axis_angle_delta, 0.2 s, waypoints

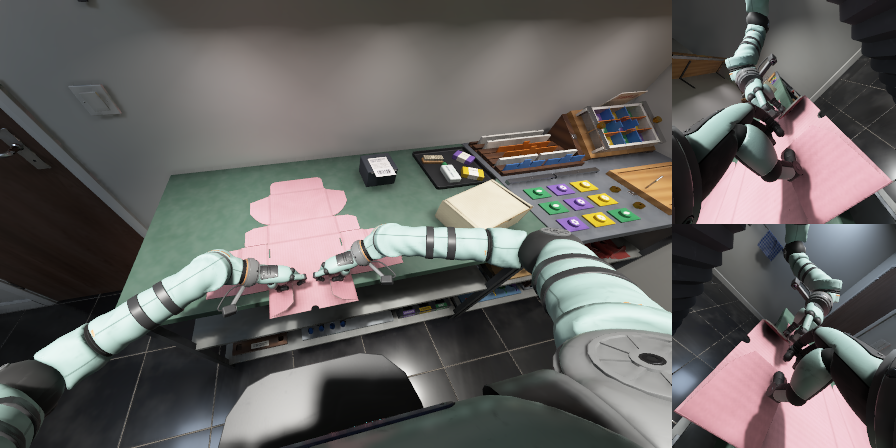R 365 -51 32, 0 33 -94, 3 94 33, 10, tips 14 23 89, 15 55 90, 5 37 57. L 365 35 32, 1 -33 -94, -3 94 -34, 13, tips 14 -21 90, 14 -57 90, 5 -37 58. Base. Head -11 47. Camera 100 -16 591, 62 -13 -77, -20 -98 1

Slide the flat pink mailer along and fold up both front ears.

right position: 0.1 0.6 -1.5; rotation: -1.00 -0.06 0.00 3.6; gripper: 1.4; thumb: 0.0 -0.3 0.1; index: 0.0 0.3 0.1; middle: 0.0 0.0 0.4
left position: 0.0 -0.7 -1.5; rotation: 1.00 0.06 0.00 4.1; gripper: 0.7; thumb: 0.1 -0.5 -0.1; index: 0.1 0.3 -0.1; middle: 0.0 0.0 0.0
base: 0.0 0.0 0.0
head: 0.0 -0.1
